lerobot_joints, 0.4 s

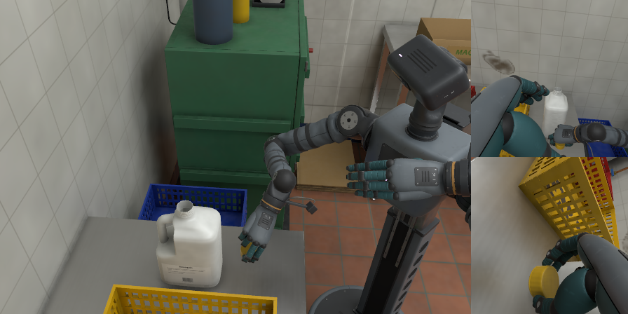R joints 35 47 -38 124 32 -80 7, 463 -181 80, 24 -33 -91, 81 58 0, 40, tips 15 20 124, 24 74 125, 7 75 125, -10 40 59, -21 40 53. L joints 84 39 -16 111 101 -90 61, 343 60 472, -15 -73 -66, -87 41 -26, 96, tips 15 12 123, 21 -106 124, 4 -106 125, -13 -107 122, -28 -104 102. Torso joints 769. Camera 976 388 1073, -48 -59 -65, -77 64 -1
{"right_j1.pos": 34.7, "right_j2.pos": 47.4, "right_j3.pos": -38.3, "right_j4.pos": 123.7, "right_j5.pos": 32.2, "right_j6.pos": -80.4, "right_j7.pos": 7.4, "right_grip.pos": 42, "right_thumb_x.pos": 15.3, "right_thumb_y.pos": 19.6, "right_thumb_z.pos": 124.2, "right_index_x.pos": 24.0, "right_index_y.pos": 74.2, "right_index_z.pos": 125.1, "right_middle_x.pos": 6.6, "right_middle_y.pos": 75.1, "right_middle_z.pos": 125.5, "right_ring_x.pos": -9.6, "right_ring_y.pos": 39.9, "right_ring_z.pos": 58.9, "right_little_x.pos": -21.2, "right_little_y.pos": 39.7, "right_little_z.pos": 53.3, "left_j1.pos": 84.5, "left_j2.pos": 39.1, "left_j3.pos": -15.7, "left_j4.pos": 110.8, "left_j5.pos": 101.3, "left_j6.pos": -89.8, "left_j7.pos": 61.1, "left_grip.pos": 100, "left_thumb_x.pos": 15.0, "left_thumb_y.pos": 12.0, "left_thumb_z.pos": 123.1, "left_index_x.pos": 21.1, "left_index_y.pos": -105.6, "left_index_z.pos": 124.2, "left_middle_x.pos": 4.0, "left_middle_y.pos": -106.2, "left_middle_z.pos": 125.3, "left_ring_x.pos": -12.6, "left_ring_y.pos": -106.9, "left_ring_z.pos": 121.5, "left_little_x.pos": -28.2, "left_little_y.pos": -104.4, "left_little_z.pos": 102.2, "t1.pos": 768.7}

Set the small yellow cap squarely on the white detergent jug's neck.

{"right_j1.pos": 53.4, "right_j2.pos": 48.0, "right_j3.pos": -30.7, "right_j4.pos": 122.5, "right_j5.pos": 55.9, "right_j6.pos": -92.1, "right_j7.pos": -3.8, "right_grip.pos": 26, "right_thumb_x.pos": 17.9, "right_thumb_y.pos": 47.1, "right_thumb_z.pos": 116.3, "right_index_x.pos": 22.6, "right_index_y.pos": 61.2, "right_index_z.pos": 122.6, "right_middle_x.pos": 5.7, "right_middle_y.pos": 60.5, "right_middle_z.pos": 121.0, "right_ring_x.pos": -10.1, "right_ring_y.pos": 41.3, "right_ring_z.pos": 56.7, "right_little_x.pos": -21.2, "right_little_y.pos": 40.6, "right_little_z.pos": 51.9, "left_j1.pos": 84.5, "left_j2.pos": 39.2, "left_j3.pos": -15.7, "left_j4.pos": 110.8, "left_j5.pos": 101.3, "left_j6.pos": -89.8, "left_j7.pos": 61.1, "left_grip.pos": 100, "left_thumb_x.pos": 15.0, "left_thumb_y.pos": 12.0, "left_thumb_z.pos": 123.1, "left_index_x.pos": 21.1, "left_index_y.pos": -105.6, "left_index_z.pos": 124.2, "left_middle_x.pos": 4.0, "left_middle_y.pos": -106.2, "left_middle_z.pos": 125.3, "left_ring_x.pos": -12.6, "left_ring_y.pos": -106.9, "left_ring_z.pos": 121.5, "left_little_x.pos": -28.2, "left_little_y.pos": -104.4, "left_little_z.pos": 102.2, "t1.pos": 768.7}
